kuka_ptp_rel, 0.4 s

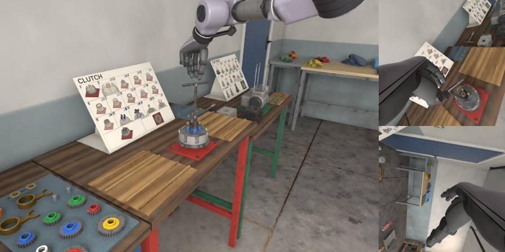R joints 72 -4 16 104 97 -152, 642 -365 508, -59 -67 -45, 68 -71 16, 96, tips 15 -12 123, 26 105 124, 5 106 125, -16 106 122, -40 102 103. L joints -18 48 107 47 -47 -2, 412 453 293, 0 0 -100, -97 25 0, 20, tips 16 -29 124, 22 -64 126, 5 -64 125, -11 -40 66, -27 -38 59. Torso joints 768. Base. Camera -246 1052 492, 69 -60 -40, -65 -76 2

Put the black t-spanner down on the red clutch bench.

L: PTP_REL {A1 -0.92, A2 1.77, A3 1.33, A4 0.18, A5 0.39, A6 1.87}
L: GRIP(20.3)
